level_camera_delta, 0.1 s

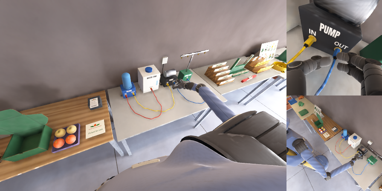R 385 834 899, -29 59 75, 79 -29 53, 13, tips 0 -19 158, 15 15 159, -15 18 160. Base. Head -24 49. Camera 889, 0 76 65, 100 0 0

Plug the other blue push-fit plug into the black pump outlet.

R501501498500500500532t500484502i500517501m500516500 B500500500
